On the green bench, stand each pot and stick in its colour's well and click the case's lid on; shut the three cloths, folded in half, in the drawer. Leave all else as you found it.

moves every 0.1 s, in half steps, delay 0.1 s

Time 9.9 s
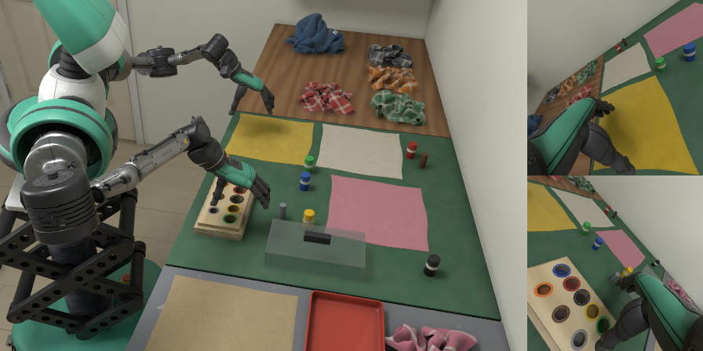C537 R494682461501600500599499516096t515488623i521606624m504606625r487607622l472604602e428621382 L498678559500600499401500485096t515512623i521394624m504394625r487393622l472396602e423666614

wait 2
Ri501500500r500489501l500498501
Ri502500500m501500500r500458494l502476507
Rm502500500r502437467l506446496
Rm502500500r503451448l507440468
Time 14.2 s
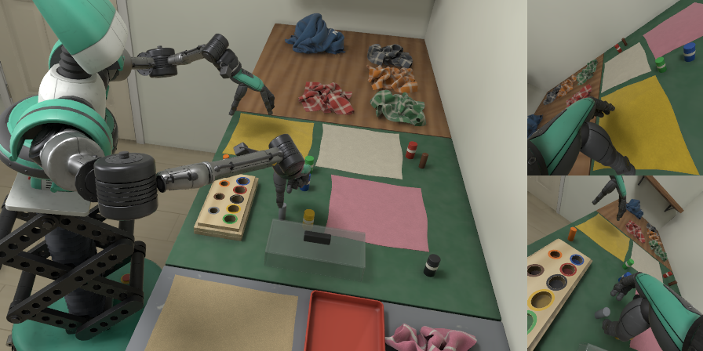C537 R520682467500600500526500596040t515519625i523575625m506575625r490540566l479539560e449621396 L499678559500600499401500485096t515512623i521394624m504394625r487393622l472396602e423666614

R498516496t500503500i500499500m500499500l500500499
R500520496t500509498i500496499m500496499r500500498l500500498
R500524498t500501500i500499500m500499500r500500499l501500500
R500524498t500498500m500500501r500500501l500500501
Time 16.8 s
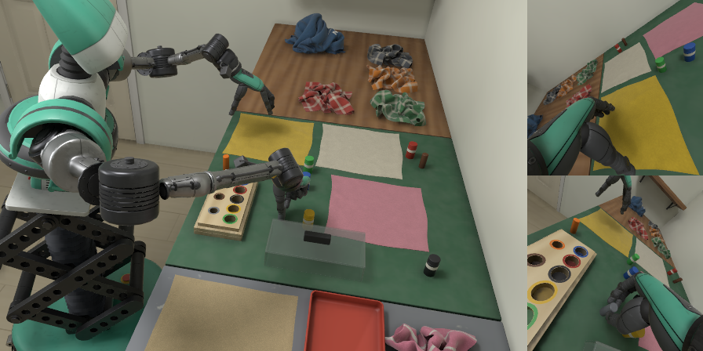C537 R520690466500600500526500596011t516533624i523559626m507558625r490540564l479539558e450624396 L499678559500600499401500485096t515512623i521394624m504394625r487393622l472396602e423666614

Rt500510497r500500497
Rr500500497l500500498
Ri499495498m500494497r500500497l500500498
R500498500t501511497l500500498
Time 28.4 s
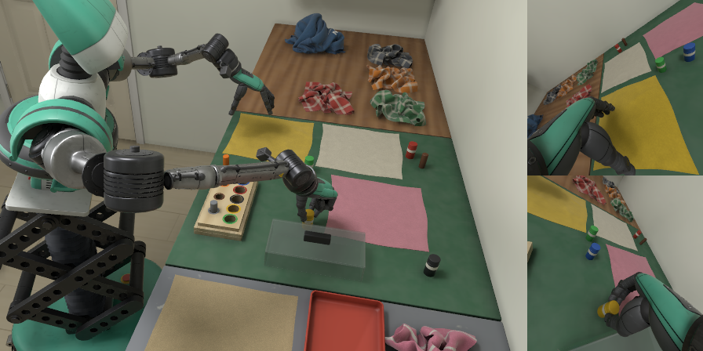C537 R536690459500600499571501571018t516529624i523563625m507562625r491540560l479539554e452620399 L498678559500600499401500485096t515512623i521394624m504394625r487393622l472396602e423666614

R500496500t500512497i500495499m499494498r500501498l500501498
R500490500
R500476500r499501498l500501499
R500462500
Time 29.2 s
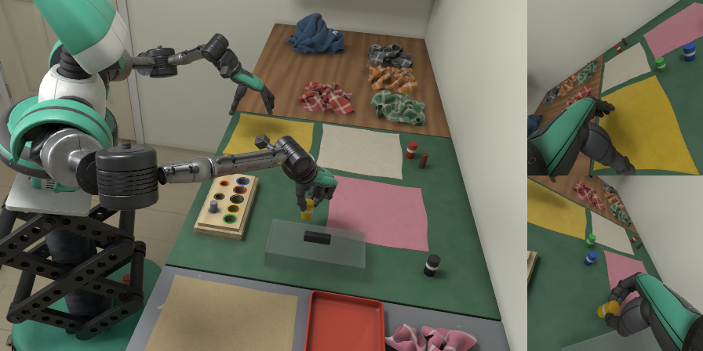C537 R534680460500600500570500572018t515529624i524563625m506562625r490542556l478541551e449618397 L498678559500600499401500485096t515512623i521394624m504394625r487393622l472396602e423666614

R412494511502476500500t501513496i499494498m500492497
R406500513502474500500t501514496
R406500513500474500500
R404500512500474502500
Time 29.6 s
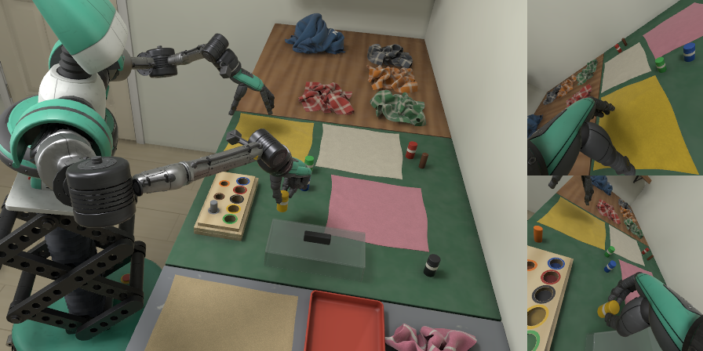C537 R518677462501600500558499582018t516529624i524562625m506562625r490543556l478542551e440620389 L498678559500600499401500485096t515512623i521394624m504394625r487393622l472396602e423666614

R406500513500474502500
R406500513502474502500
R420506510502478502500
R445514507500484502500
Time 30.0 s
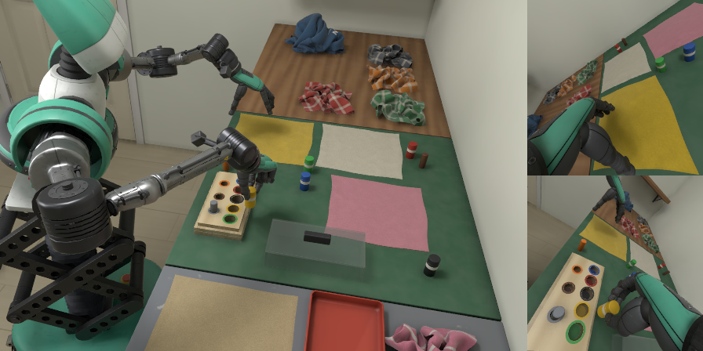C537 R496677465501600501540499592018t516529624i524562625m506562625r490543556l478542551e429629381 L498678559500600499401500485096t515512623i521394624m504394625r487393622l472396602e423666614

R471516505
R490512501
R498508500
hold
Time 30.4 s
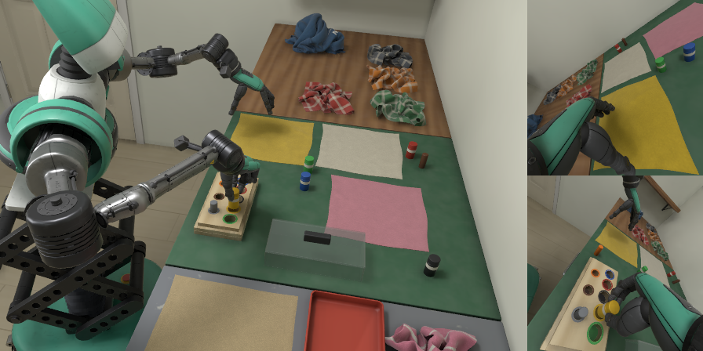C537 R491680466500600500535500594018t516529624i524562625m506562625r490543556l478542551e428631380 L498678559500600499401500485096t515512623i521394624m504394625r487393622l472396602e423666614

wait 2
R500500500
R500504500
R500508500
R498510500
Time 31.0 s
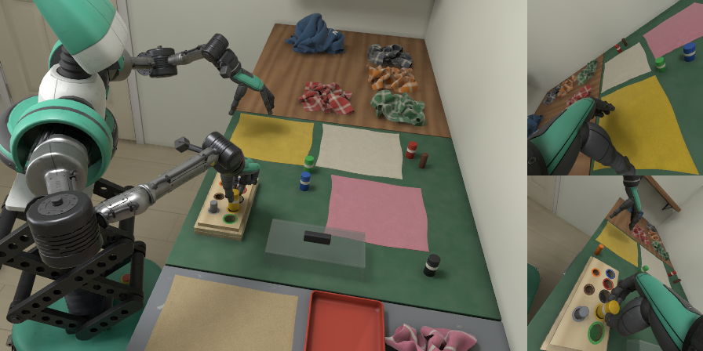C537 R491681466500600500535500593018t516529624i524562625m506562625r490543556l478542551e428631380 L498678559500600499401500485096t515512623i521394624m504394625r487393622l472396602e423666614

R498512500
R500512500
R500512500
R500512500
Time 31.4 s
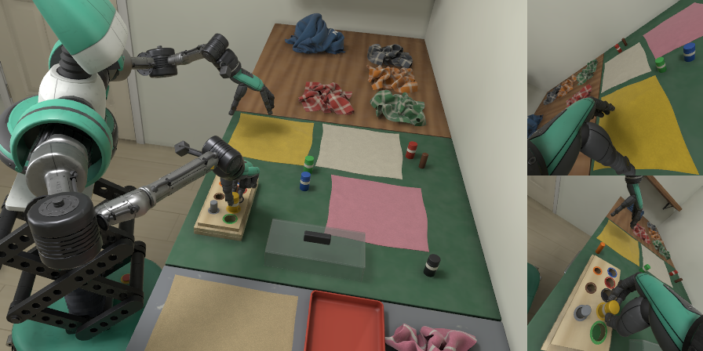C537 R491684466500600500535500593018t516529624i524562625m506562625r490543556l478542551e428631380 L498678559500600499401500485096t515512623i521394624m504394625r487393622l472396602e423666614

R498512500
R498512500
R500510500
hold
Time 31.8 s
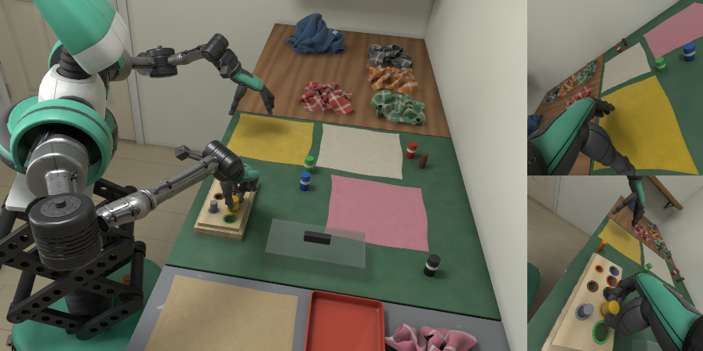C537 R490686466500600500535500594018t516529624i524562625m506562625r490543556l478542551e428632380 L498678559500600499401500485096t515512623i521394624m504394625r487393622l472396602e423666614

R500502500
hold
hold
hold
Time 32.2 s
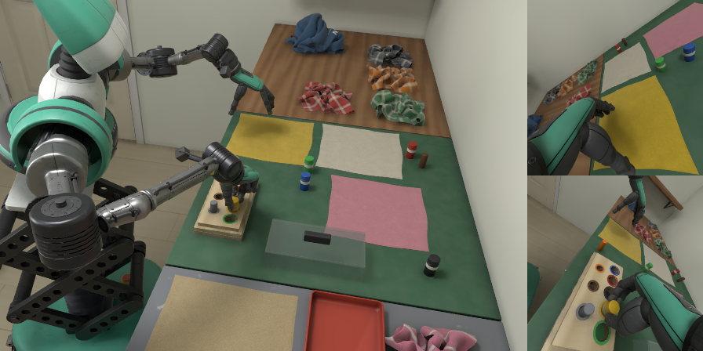C537 R490687466500600500535500594018t516529624i524562625m506562625r490543556l478542551e429632380 L498677559500600499401500485096t515512623i521394624m504394625r487393622l472396602e423666614

Rt501507498i499497499m500496498
Rt500499500i500499500m500499500
Ri500501500m500501500
Rt500499500i500502500m500502500
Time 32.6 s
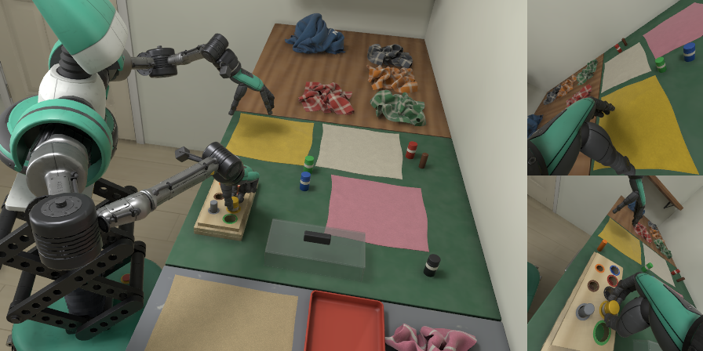C537 R490687466500600500535500594020t516527624i524563625m506562625r490543556l478542551e429632380 L498678559500600499401500485096t515512623i521394624m504394625r487393622l472396602e423666614

Rt500499500i500503500m500503500
Rt500498500i500503500m500503500
Rt500492500i500508500m500510500r500500503l500499503
Rt499492500i500509500m500510500r500499504
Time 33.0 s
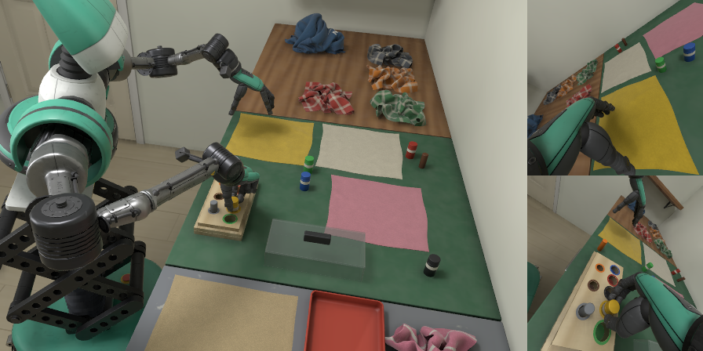C537 R491687466500600500535500594025t516526624i524567625m506566625r490543556l478542551e429632380 L498678559500600500401500485096t515512623i521394624m504394625r487393622l472396602e423666614

Rr500498507l501498506
hold
Rr500501503l500500503
Rr500500502l500500502
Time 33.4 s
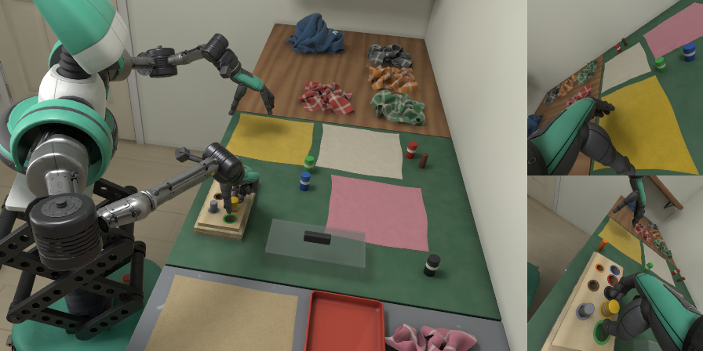C537 R491687466500600500535500594041t515518624i524575625m506575625r490541563l479539557e429632380 L498678559500600500401500485096t515512623i521394624m504394625r487393622l472396602e423666614

Rr500500502
hold
Rr500499501l501500501
Rr500499501
hold
R500496500t500499500i499501500m500501500
R500490500
R500480500
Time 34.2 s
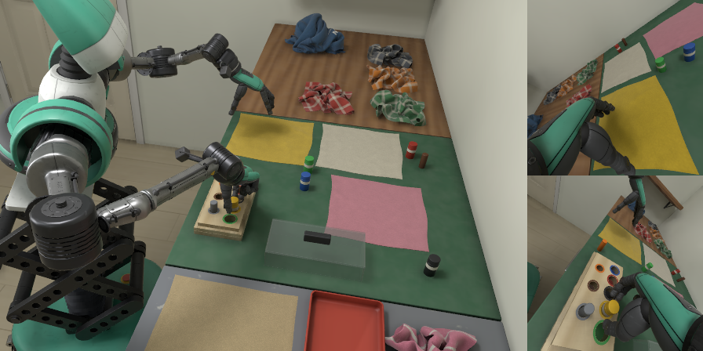C537 R491686466500600500535500594043t515518624i523575625m507576625r490540566l479539559e429632380 L498678559500600499401500485096t515512623i521394624m504394625r487393622l472396602e423666614

R500466500
R509458507
R528456520500504500500
R548466534500508500500e545450532
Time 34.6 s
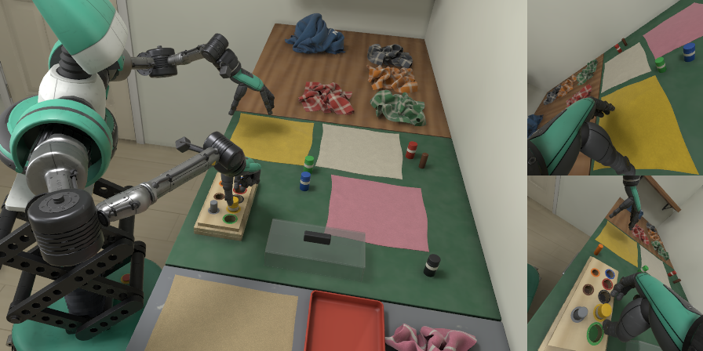C537 R493679467500600500536500593043t515517624i523576625m507576625r490540566l479539559e431627382 L498677559500600500401500485096t515512623i521394624m504394625r487393622l472396602e423666614

R565484546500512500500
R574498553500512500500
R578500554500514500500
R578500554500514498500
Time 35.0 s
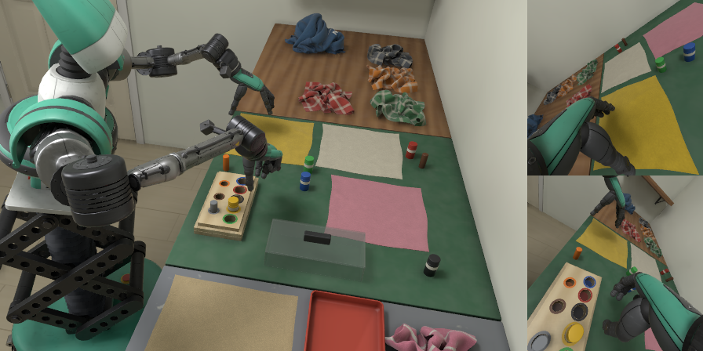C537 R506677476500600500543500590043t515517624i523576625m507576625r490540566l479539559e440619390 L498678559500600500401500485096t515512623i521394624m504394625r487393622l472396602e423666614

R578500554500514498500
R576500554500514498500
R576500552500514498500
R574502551502512498500
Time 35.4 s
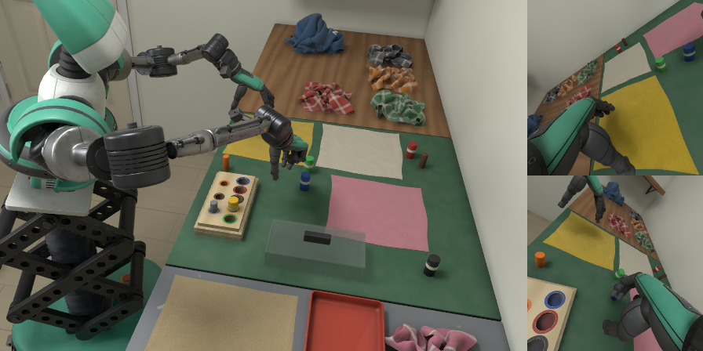C537 R522676487499600500552501586043t515517624i523576625m507576625r490540566l479539559e453612404 L498678559500600500401500485096t515512623i521394624m504394625r487393622l472396602e423666614

R571508547500512498500
R556516537500510498500
R538522523
R521522511
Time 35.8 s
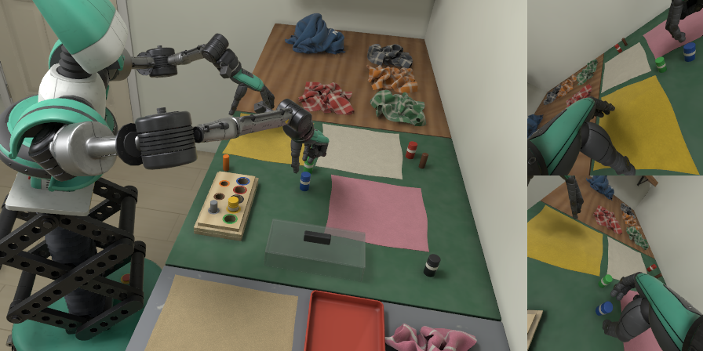C537 R535679497499600500558500582043t515517624i523576625m507576625r490540566l479539559e462613418 L498678559500600500401500485096t515512623i521394624m504394625r487393622l472396602e423666614

R511516505
R506508503
hold
hold
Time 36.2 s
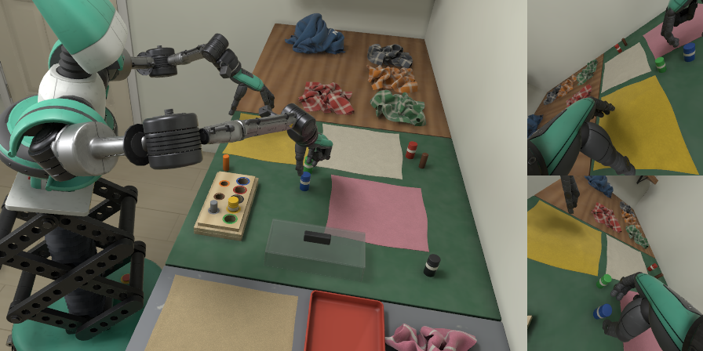C537 R537682498500600500558500582043t515517624i523576625m507576625r490540566l479539559e465615421 L498678559500600500401500485096t515512623i521394624m504394625r487393622l472396602e423666614

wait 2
R500502500t500502500i500498500m500498500
R500506500t500504500i500499500
R500512500t500502500
R500516500t500504499i500499500m500498499
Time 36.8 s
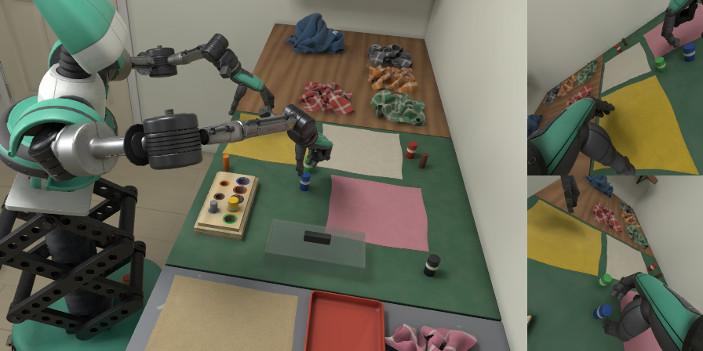C537 R537682498500600500558500582040t515519624i523574625m506575625r490540566l479539559e465616421 L498678559500600499401500485096t515512623i521394624m504394625r487393622l472396602e423666614

R500520500t500499500m500499500
R500522500m500500501
R500522500m500501501
R502518500
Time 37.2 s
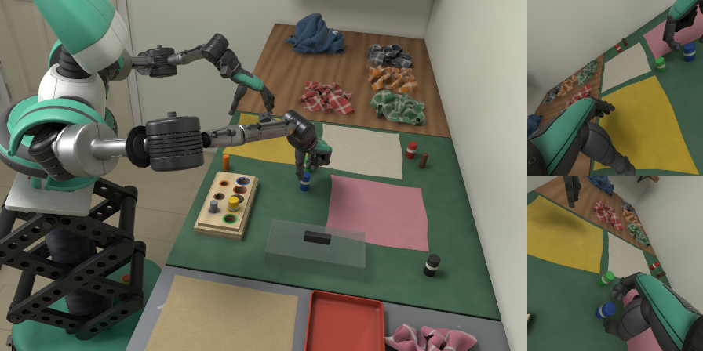C537 R537686498500600500558500582038t515520624i523574625m506574625r490540566l479539559e465617421 L498678559500600499401500485096t515512623i521394624m504394625r487393622l472396602e423666614

R502512498
R500508500
hold
hold
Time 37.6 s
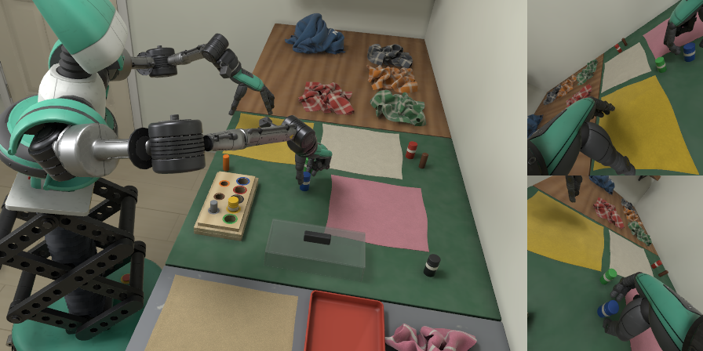C537 R537690498500600500558500582039t515519624i523574625m506574626r490540566l479539559e466619422 L498678559500600500401500485096t515512623i521394624m504394625r487393622l472396602e423666614

hold
Rt500505500i500496500m500494499
hold
Rt500505500m500494499
Rt500504500i501497500m500495500
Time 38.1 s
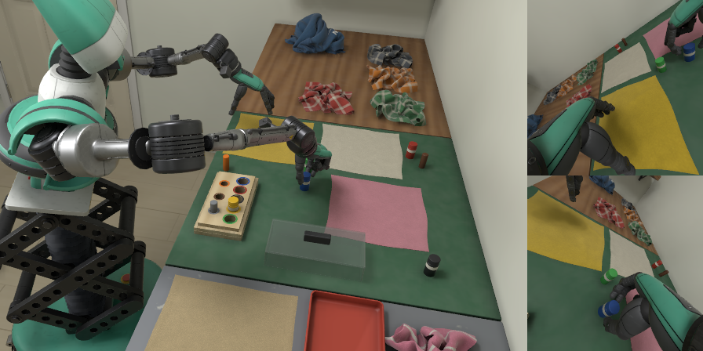C537 R537690498500600500558500582032t515523624i523570625m506570625r490540566l479539559e466619422 L498678559500600499401500485096t515512623i521394624m504394625r487393622l472396602e423666614

Rt500504500i501497500
Rt500504500i500496500m500496500
Rt500504500i500496500m500496500
Rt500504500i500496500m500495500
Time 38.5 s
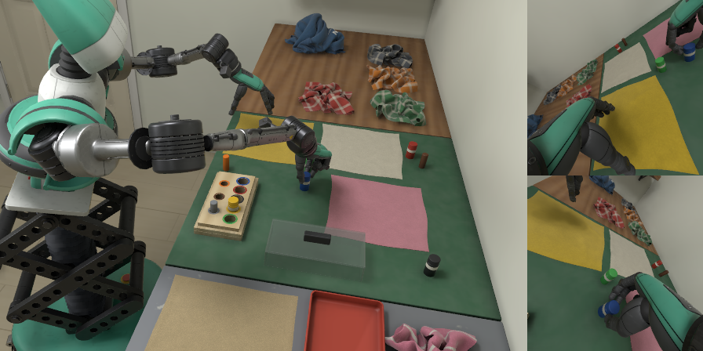C537 R537690498500600500558500582022t515528624i524566625m506564625r490540566l479539559e466618422 L498678559500600499401500485096t515512623i521394624m504394625r487393622l472396602e423666614

Rt500499500i500496500m500501500
Ri500496501
Rt500505499i499500500m500497499
Rt501511498i499499499m500494499r500500498l500500498
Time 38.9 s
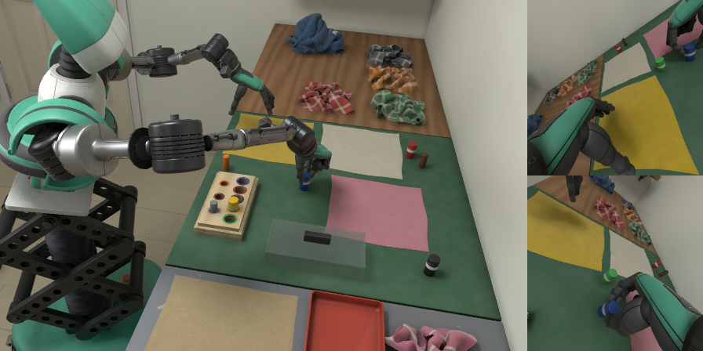C537 R537690498500600500558500582021t515527625i524563626m507564625r490540566l479539559e466618422 L498678559500600499401500485096t515512623i521394624m504394625r487393622l472396602e423666614

Rr500500497
Rt501510497i500496498m499494498r500500497l500500497
Rt500510497r500500497
Ri499495499r500500497l501501498
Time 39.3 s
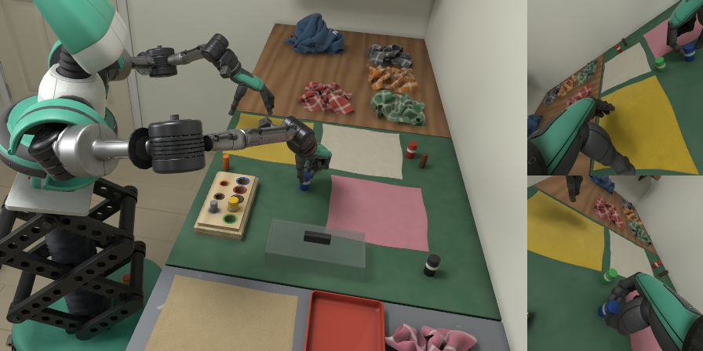C537 R537690498500600500558500582019t516530624i524564625m506563626r490540563l479539557e466618422 L498678559500600499401500485096t515512623i521394624m504394625r487393622l472396602e423666614

Rt500510497r500500497l501501498
Rt500511497m500493497r500500497l500501498
Rl500500498
R500496498r500501497l500500498
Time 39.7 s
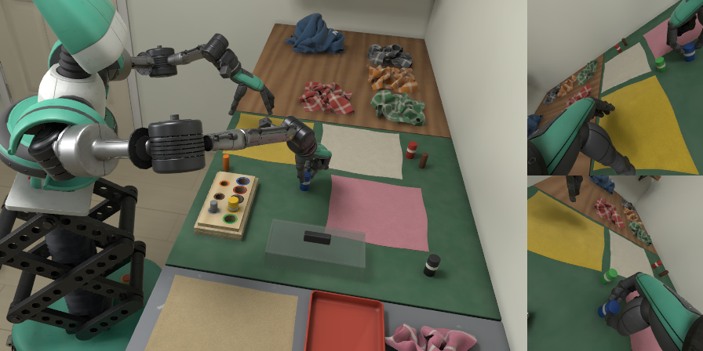C537 R537690498500600500558500582018t515530624i523563625m506563626r490540560l479540554e466618422 L498678559500600499401500485096t515512623i521394624m504394625r487393622l472396602e423666614

R500490498t500512497l500501498
R500478500
R500464500i499495498r499501499l500501499
R492452499m500493497
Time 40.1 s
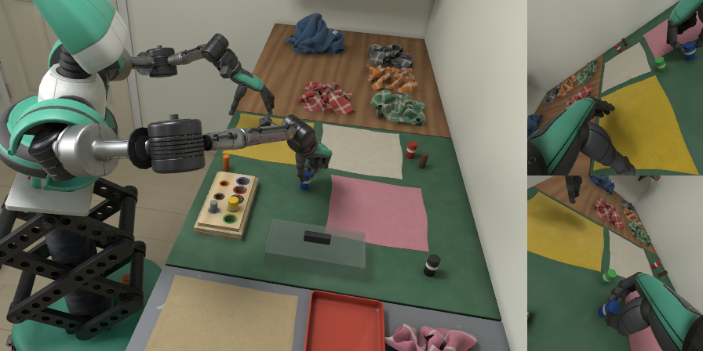C537 R537687498500600500558500582018t515530624i523563625m506563625r490541557l478541552e465617421 L498678559500600499401500485096t515512623i521394624m504394625r487393622l472396602e423666614

R480446498500498500500t500513496r499501499
R458456497m500492497r500502499l500500499
R432476494500496502500e471486456
R417492490500494502500t501514496
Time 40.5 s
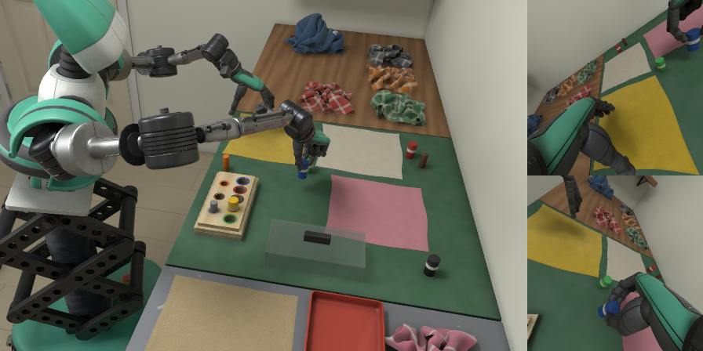C537 R532678497500600500557500582018t515530624i523563625m506563625r490543556l478542551e461612416 L498678559500600499401500485096t515512623i521394624m504394625r487393622l472396602e423666614

R413498489i500495499
R413500489500496500500
R411502489500494502500
R411500489498494502500
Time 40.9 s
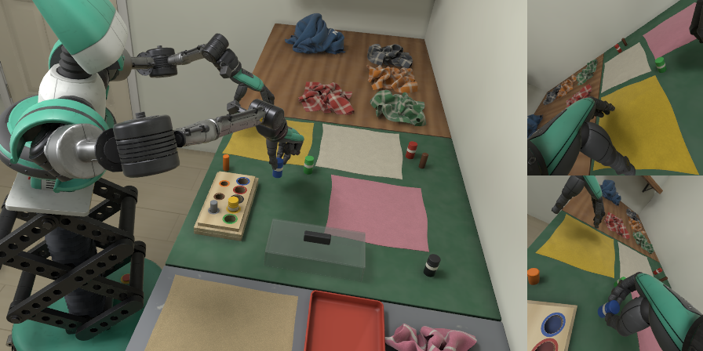C537 R513677495501600500554499584018t515530624i524563625m506563625r490543556l478542551e453610406 L498678559500600499401500485096t515512623i521394624m504394625r487393622l472396602e423666614

R412500491498494502500
R426504493
R452512494500496502500
R478514497
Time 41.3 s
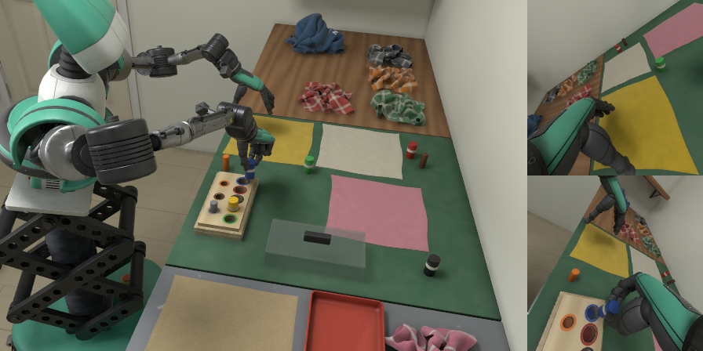C537 R498678493500600500551500586018t515530624i524563625m506563625r490543556l478542551e447608401 L498678559500600499401500485096t515512623i521394624m504394625r487393622l472396602e423666614

R494514499
R500508500
hold
hold
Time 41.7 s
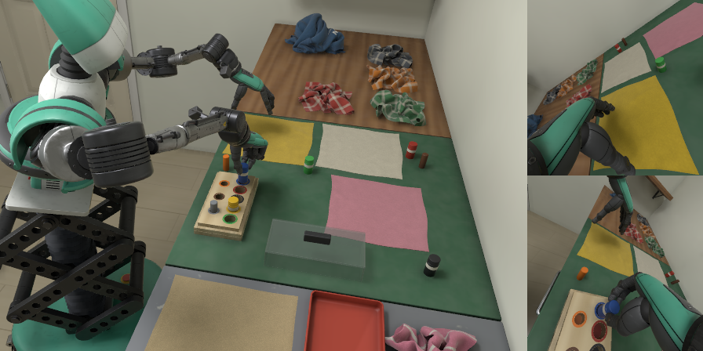C537 R496681493499600500550501586018t515530624i524563625m506563625r490543556l478542551e447609400 L498678559500600499401500485096t515512623i521394624m504394625r487393622l472396602e423666614

hold
R500500502
R500502504
R500504504
R500508504
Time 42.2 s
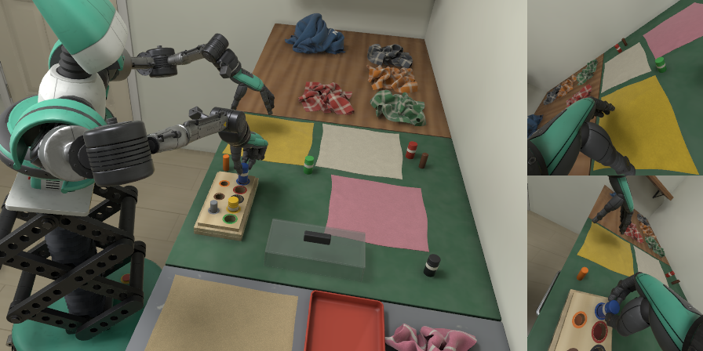C537 R495681494499600500550501586018t515530624i524563625m506563625r490543556l478542551e447608401 L498678559500600499401500485096t515512623i521394624m504394625r487393622l472396602e423666614

R500510502
R500512500
R498514500
R498514500
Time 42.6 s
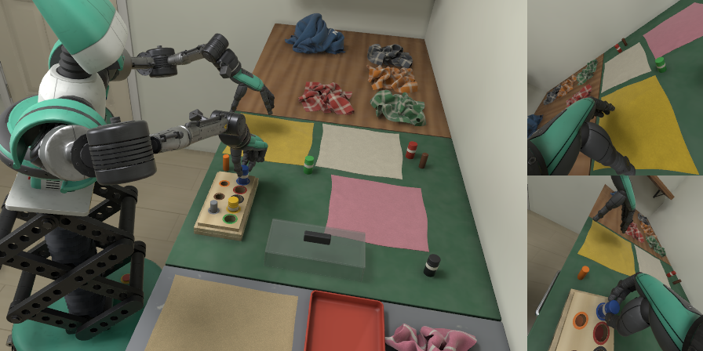C537 R496683494499600500550501586018t515530624i524563625m506563625r490543556l478542551e448609401 L498678559500600499401500485096t515512623i521394624m504394625r487393622l472396602e423666614

R500512500
R500512500
R500508500
R500504500
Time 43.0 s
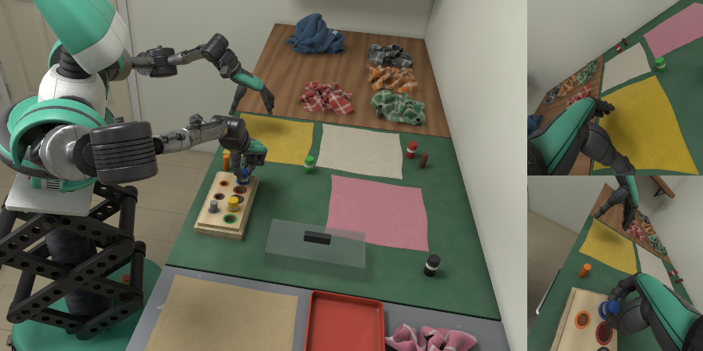C537 R495686494499600500550501586018t515530624i524563625m506563625r490543556l478542551e449609402 L498678559500600499401500485096t515512623i521394624m504394625r487393622l472396602e423666614

R500502500
hold
hold
Rt500510498i499496499m500493498
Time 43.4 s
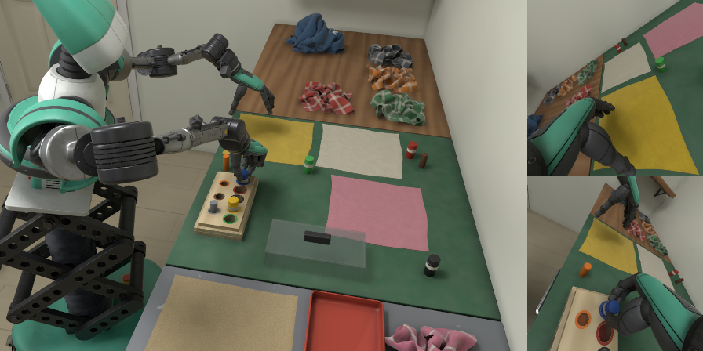C537 R496687494499600500550501586018t515530624i524563625m506563625r490543556l478542551e449609402 L498678559500600499401500485096t515512623i521394624m504394625r487393622l472396602e423666614

Rt500503499i500499499m500498499
Rt500499500i500501500m500501500
Rt500499500i500502500
Rt500499500i500502500m500502500
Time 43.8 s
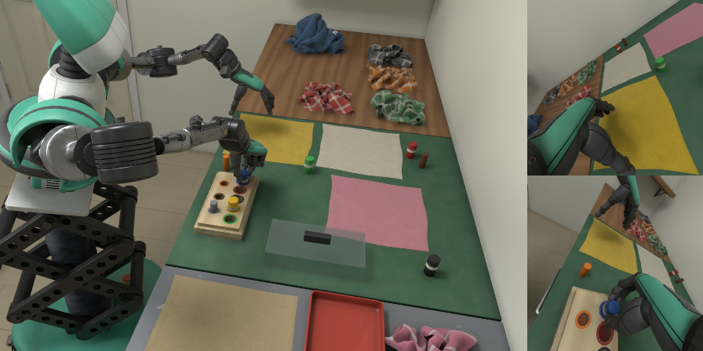C537 R496687494499600500550501586021t515528624i524564625m506564626r490543556l478542551e449609402 L498678559500600499401500485096t515512623i521394624m504394625r487393622l472396602e423666614

Rt500498500i500503500m500503500
Rt500495500i500506501m500507500r500499501l500499501
Rt500492500i500508501m500509500r500499502
Rt500494500i500506500r500498506l501498505
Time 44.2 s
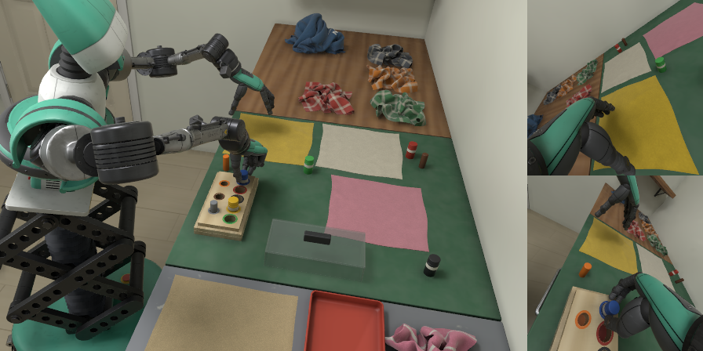C537 R496687494499600500550501586030t515524624i524569625m506569626r490543556l478541551e449609402 L498678559500600499401500485096t515512623i521394624m504394625r487393622l472396602e423666614

Rr500499504l501499504
Rr500497504l501498504
Rr500499505l501499503
hold
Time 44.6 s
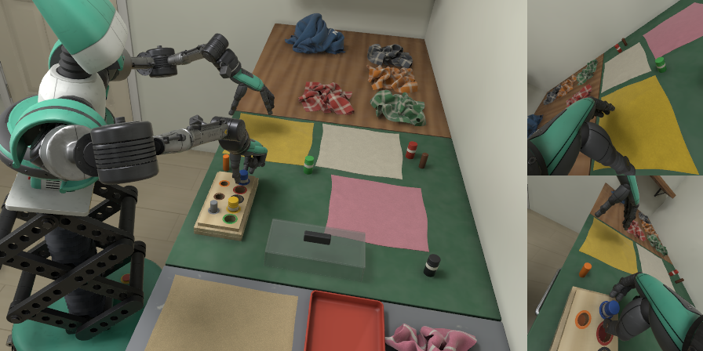C537 R496687494499600500550501586039t515519624i524573625m506574626r490539563l479539557e449609402 L498678559500600499401500485096t515512623i521394624m504394625r487393622l472396602e423666614

Rr500501503l500500502
hold
Rl500500501
hold
R498498500t500501500m500499500
R498492500
